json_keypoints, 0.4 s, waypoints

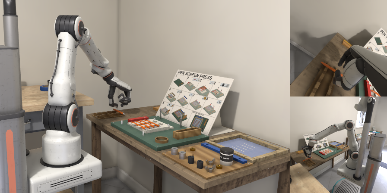R 563 300 38, 0 -1 -100, 99 -14 0, 6, tips 24 47 155, 25 87 157, 9 62 105, -14 57 94, -30 55 85. Base. Camera -464 -1100 455, 64 74 -20, 76 -65 3
{"arm": {"points": [563.4, 301.7, 158.2, 550.1, 302.2, 38.2, 575.7, 298.7, 38.2], "thumb": [24.5, 47.1, 154.9], "index": [25.2, 86.8, 156.8], "middle": [8.8, 61.7, 105.4], "ring": [-14.1, 57.0, 93.6], "little": [-30.0, 55.1, 84.7]}, "base": [0.0, 0.0, 0.000]}

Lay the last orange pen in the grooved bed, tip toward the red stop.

{"arm": {"points": [563.9, 313.6, 150.3, 551.2, 314.7, 30.3, 576.9, 311.3, 30.3], "thumb": [24.5, 47.9, 155.0], "index": [25.1, 86.2, 156.7], "middle": [9.0, 61.7, 105.3], "ring": [-14.5, 57.6, 93.6], "little": [-29.8, 55.5, 84.3]}}
